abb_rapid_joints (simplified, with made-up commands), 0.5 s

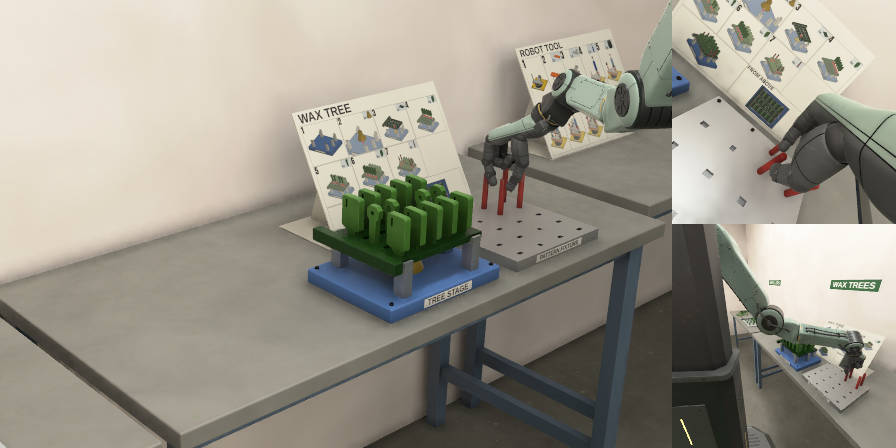R joints 97 28 56 31 -56 -53, 107 -657 77, 3 -5 -100, 57 -82 6, 10, tips 19 35 148, 21 77 150, 8 52 90, -13 48 80. Torso joints 824. Base. Camera 1071 1332 863, -26 -89 -38, -96 28 2
MoveAbsJ [96.8,28.2,55.5,31.1,-55.6,-52.7], v10, fine, tool0;
g_MoveTo 10.0;
Set_thumb [19.3,35.4,148.3];
Set_index [20.8,76.9,150.2];
Set_middle [8.3,51.9,89.8];
Set_ring [-13.4,48.3,79.7];
Set_torso [823.8];
Set_base [0.0,0.0,0.0];

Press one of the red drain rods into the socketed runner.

MoveAbsJ [96.9,28.0,55.8,31.1,-55.6,-52.8], v10, fine, tool0;
g_MoveTo 3.5;
Set_thumb [19.3,39.4,148.3];
Set_index [20.8,71.9,150.2];
Set_middle [8.3,52.0,89.9];
Set_ring [-13.4,48.2,79.1];
Set_base [-0.2,0.0,0.0];
